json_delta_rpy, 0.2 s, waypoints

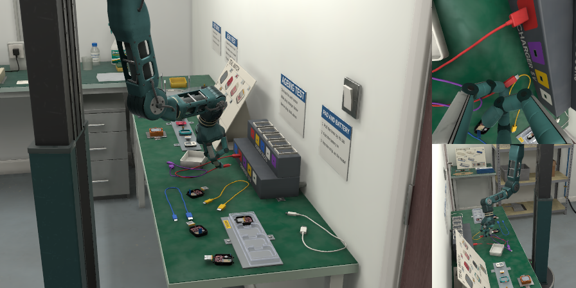R 331 263 51, 33 -5 -94, 67 -70 27, 7, tips 0 -8 146, -18 -11 99, -6 3 147. Base. Camera 294 -1477 775, 1 94 -35, 100 -1 1

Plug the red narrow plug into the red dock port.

{"arm": {"position": {"x": -0.3, "y": -0.3, "z": 5.5}, "rotation": {"roll": -0.1, "pitch": 0.1, "yaw": 0.0}, "grip": 0.04, "thumb": {"thumb_x": 0.0, "thumb_y": 10.2, "thumb_z": -7.2}, "index": {"index_x": -0.1, "index_y": -0.2, "index_z": 0.6}, "middle": {"middle_x": 13.6, "middle_y": -8.2, "middle_z": -10.7}}, "base": {"forward": 0.1, "left": 0.0, "turn_left": 0.0}}
